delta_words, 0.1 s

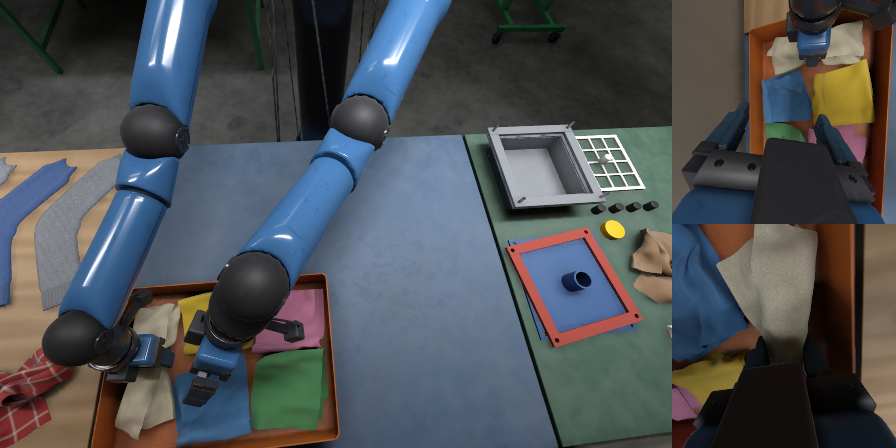R -326 683 -19, 1 99 -16, -100 0 -5, 45. L -168 521 -17, -43 82 -37, 8 44 89, 94. Base. Camera 704, 5 92 39, 100 -6 0

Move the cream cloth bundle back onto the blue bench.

R right 0 tipaway 0 close 2 L right 0
